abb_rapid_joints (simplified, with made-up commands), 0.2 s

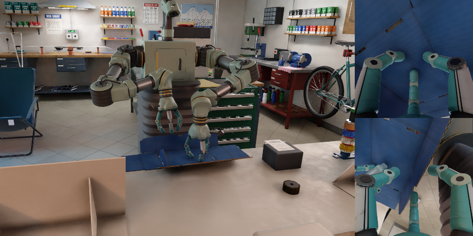R joints 69 25 -84 137 104 -125 -23, 362 -54 951, 24 10 -97, -96 13 -23, 60, tips 0 -38 147, 35 17 147, -33 19 147. L joints 87 15 -113 91 108 -78 -80, 489 42 868, 0 0 -100, 100 1 0, 39, tips 0 28 147, 24 -14 147, -24 -14 147. Torso joints 425. Base. Camera 1543 -327 1393, -92 24 -30, 24 97 2
T_ROB_R: MoveAbsJ [69.4,25.2,-83.7,136.8,103.5,-125.2,-22.9], v10, fine, tool0;
T_ROB_R: g_MoveTo 60.4;
T_ROB_R: Set_thumb [0.0,-37.6,146.9];
T_ROB_R: Set_index [34.8,16.9,147.2];
T_ROB_R: Set_middle [-32.9,19.4,146.5];
T_ROB_L: MoveAbsJ [86.9,14.8,-112.7,90.6,108.5,-78.4,-80.2], v10, fine, tool0;
T_ROB_L: g_MoveTo 39.5;
T_ROB_L: Set_thumb [0.0,27.6,146.8];
T_ROB_L: Set_index [23.9,-14.1,146.6];
T_ROB_L: Set_middle [-24.3,-13.8,146.7];
Set_torso [424.8];
Set_base [0.0,0.0,0.0];

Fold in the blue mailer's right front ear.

T_ROB_R: MoveAbsJ [68.9,28.9,-79.0,136.2,107.2,-121.1,-27.4], v100, fine, tool0;
T_ROB_R: g_MoveTo 60.1;
T_ROB_R: Set_thumb [0.0,-37.7,146.9];
T_ROB_R: Set_index [33.8,18.2,147.0];
T_ROB_R: Set_middle [-32.9,18.9,146.8];
T_ROB_L: MoveAbsJ [86.1,15.0,-113.2,90.7,107.3,-78.0,-80.1], v30, fine, tool0;
T_ROB_L: g_MoveTo 44.9;
T_ROB_L: Set_thumb [0.0,27.9,146.8];
T_ROB_L: Set_index [29.3,-15.7,148.7];
T_ROB_L: Set_middle [-23.5,-17.7,147.7];
Set_base [-0.1,0.0,0.0];
